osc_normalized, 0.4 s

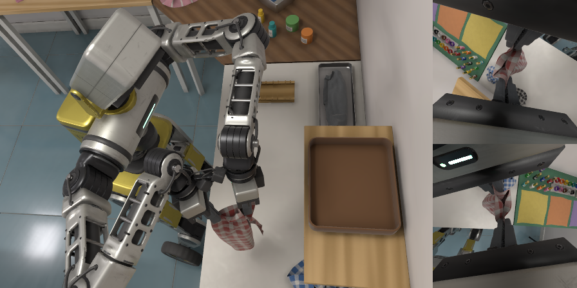R 354 -184 364, 39 -12 -91, 53 -78 33, 3. L 418 -142 358, 10 -32 -94, -53 78 -33, 3. Base. Camera 592 -376 1222, -30 38 -88, 92 34 -17

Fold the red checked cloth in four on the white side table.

[-0.058, -0.093, -0.215, 0.028, 0.009, -0.256, 0.92, -0.003, -0.151, -0.221, 0.027, 0.002, -0.256, 1.00, 0.000, 0.000, 0.000]
